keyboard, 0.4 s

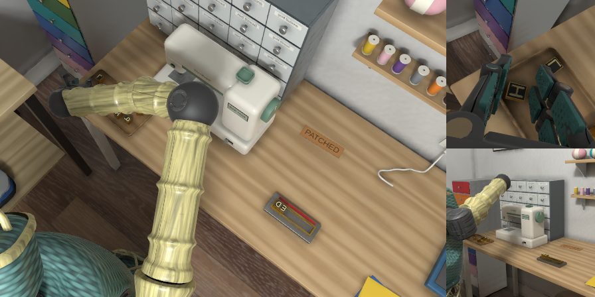R -412 1237 717, -3 73 68, 100 -1 5, 34. Camera 1286, 5 93 37, 100 -6 0

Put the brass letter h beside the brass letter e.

> f2 s1
